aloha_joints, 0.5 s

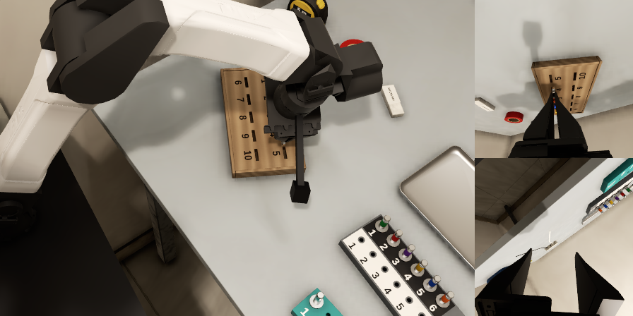R joints -40 -46 172 3 49 17, 282 -328 92, 87 13 -48, 24 75 62, 75. L joints 15 33 88 54 114 79, 470 224 59, 18 38 -91, -91 42 0, 3. Camera 134 -119 831, 29 39 -87, 86 -51 5
[0.257, 0.573, 1.543, 0.940, 1.994, 1.378, 0.04, -0.691, -0.795, 3.000, 0.053, 0.863, 0.296, 1.00]

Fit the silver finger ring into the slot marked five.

[0.287, 0.599, 1.534, 0.941, 1.996, 1.413, 0.00, -0.691, -0.795, 3.000, 0.053, 0.863, 0.296, 1.00]
